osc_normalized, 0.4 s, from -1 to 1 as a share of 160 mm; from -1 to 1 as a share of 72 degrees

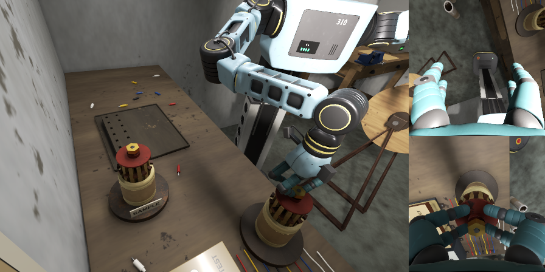R 550 -197 1013, 0 0 -100, -24 97 0, 18, tips 19 -17 109, 19 17 109, -19 19 110, -19 -20 110. L 422 150 1259, 0 0 -100, 0 -100 0, 112, tips 19 66 131, 19 -66 131, -19 -66 131, -19 66 131. Base. Camera 819 -469 1390, -76 13 -63, 7 99 11

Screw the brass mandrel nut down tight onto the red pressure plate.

[0.000, 0.000, 0.000, 0.000, 0.000, 0.000, 0.44, 0.000, -0.061, 0.014, 0.000, 0.061, 0.012, 0.000, 0.056, 0.011, 0.000, -0.049, 0.018, 0.000, 0.000, 0.000, 0.000, 0.000, 0.000, -1.00, 0.000, 0.000, 0.000, 0.000, 0.000, 0.000, 0.000, 0.000, 0.000, 0.000, 0.000, 0.000, 0.000, 0.000, 0.000]
